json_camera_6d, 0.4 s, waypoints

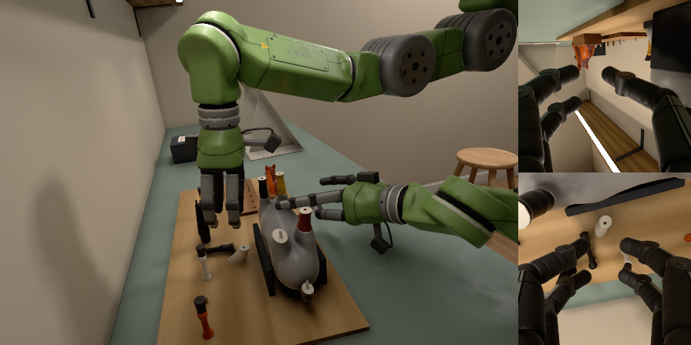R -54 67 506, 2 92 39, -5 39 -92, 30, tips 18 -23 147, 18 23 147, -18 22 147, -18 -23 146. L 111 45 589, -61 -2 80, -77 26 -58, 21, tips 18 4 145, 18 -33 147, -18 -33 146, -18 107 125. Base. Camera 359, -12 -92 -38
{"right": {"position": [-0.054, 0.067, 0.506], "rotation": [0.999, -0.004, -0.053, -0.048, 0.394, -0.918], "gripper": 0.030, "thumb": [0.018, -0.023, 0.147], "index": [0.018, 0.023, 0.147], "middle": [-0.018, 0.022, 0.147], "ring": [-0.018, -0.023, 0.146]}, "left": {"position": [0.111, 0.045, 0.589], "rotation": [0.199, 0.965, 0.171, -0.770, 0.262, -0.582], "gripper": 0.021, "thumb": [0.018, 0.004, 0.145], "index": [0.018, -0.033, 0.147], "middle": [-0.018, -0.033, 0.146], "ring": [-0.018, 0.107, 0.125]}, "base": [0.000, 0.000, 0.000]}

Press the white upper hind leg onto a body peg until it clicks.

{"right": {"position": [-0.050, 0.107, 0.522], "rotation": [0.999, 0.003, -0.052, -0.049, 0.392, -0.919], "gripper": 0.030, "thumb": [0.018, -0.022, 0.146], "index": [0.018, 0.023, 0.147], "middle": [-0.018, 0.023, 0.147], "ring": [-0.018, -0.023, 0.146]}, "left": {"position": [0.115, 0.057, 0.593], "rotation": [0.257, 0.943, 0.212, -0.761, 0.333, -0.557], "gripper": 0.022, "thumb": [0.018, 0.005, 0.145], "index": [0.018, -0.033, 0.147], "middle": [-0.018, -0.033, 0.147], "ring": [-0.018, 0.106, 0.125]}, "base": [0.000, 0.000, 0.000]}
